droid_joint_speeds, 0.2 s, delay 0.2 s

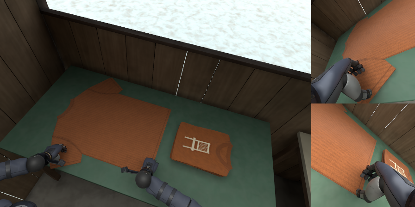R joints 80 29 -95 114 -138 78 -98, 505 -27 37, 0 0 -100, 99 17 0, 35, tips 15 22 124, 21 72 125, 4 72 125, -12 72 122, -28 74 109. L joints 66 108 -92 141 35 -55 80, 340 421 37, 0 0 -100, -91 -41 0, 55, tips 15 -12 124, 21 -82 125, 4 -81 125, -12 -83 122, -27 -84 109. Torso joints 616. Base. Camera 208 -152 1078, 56 22 -80, 46 -89 7

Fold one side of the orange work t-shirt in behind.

[-0.03, -0.01, -0.04, 0.00, -0.10, -0.01, 0.03, 0.63, 0.000, 0.000, 0.000, 0.000, 0.000, 0.000, 0.000, 0.000, 0.000, 0.000, 0.000, 0.000, 0.000, 0.000, 0.000, -0.02, -0.04, -0.07, -0.01, -0.12, 0.01, 0.08, 0.43, 0.000, 0.000, 0.000, 0.000, 0.000, 0.000, 0.000, 0.000, 0.000, 0.000, 0.000, 0.000, 0.000, 0.000, 0.000, 0.000, 0.000, 0.000, 0.00]
